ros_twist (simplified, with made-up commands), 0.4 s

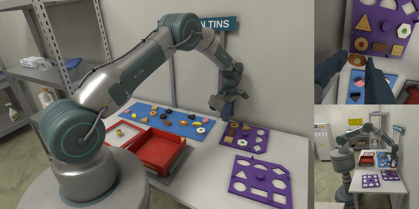R 615 -328 57, -8 3 -100, -95 29 9, 49. Base. Camera -234 -356 611, 80 37 -48, 36 -93 -11

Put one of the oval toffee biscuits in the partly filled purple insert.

twist: {linear: {x: -0.046, y: -0.221, z: 0.000}, angular: {x: -0.01, y: 0.00, z: 0.20}}
gripper: {position: 0.045}
cmd_vel: {linear: {x: 0.000, y: 0.000}, angular: {z: 0.000}}
